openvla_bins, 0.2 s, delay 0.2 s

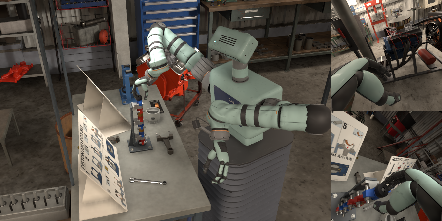R -116 -67 1591, 1 84 54, -87 -26 43, 36, tips 14 18 104, 23 67 106, 6 66 106. L 142 206 1064, -40 87 29, -48 -47 74, 38, tips 13 -14 105, 20 -65 105, 5 -64 106. Base. Camera 1074, -2 -85 -53

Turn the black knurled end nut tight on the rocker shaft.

112 140 111 127 126 127 97 128 128 128 128 128 128 128 128 128 128 128 128 128 128 128 120 128 128 128 128 128 128 128 128 128 127 128 128
